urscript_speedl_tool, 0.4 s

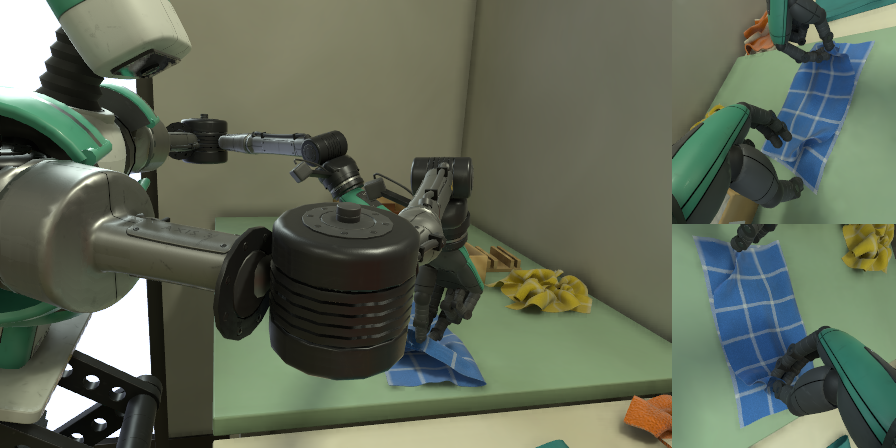R 132 329 665, -25 92 -29, 58 39 72, 0, tips 15 42 122, 23 55 124, 6 56 124, -10 43 56, -22 42 51. L 71 309 850, 1 100 -1, -86 2 50, 45, tips 14 -17 124, 24 -77 126, 7 -76 125, -10 -40 66, -21 -39 60. Base. Camera 377, 1 26 97, 100 -4 0

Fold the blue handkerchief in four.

speedl(in_tool([0.000, -0.011, -0.017, 0.51, 0.00, 0.01]), a=5) # right
rq_move(255) # right
set_thumb([0.000, 0.000, 0.000]) # right
set_index([0.000, 0.000, 0.000]) # right
set_middle([0.000, 0.000, 0.000]) # right
set_ring([0.000, 0.000, 0.000]) # right
set_little([0.000, 0.000, 0.000]) # right
speedl(in_tool([0.000, 0.000, 0.000, 0.00, 0.00, 0.00]), a=5) # left
rq_move(137) # left
set_thumb([0.000, 0.000, 0.000]) # left
set_index([0.000, 0.000, 0.000]) # left
set_middle([0.000, 0.000, 0.000]) # left
set_ring([0.000, 0.000, 0.000]) # left
set_little([0.000, 0.000, 0.000]) # left
set_base([0.000, 0.000, 0.000])
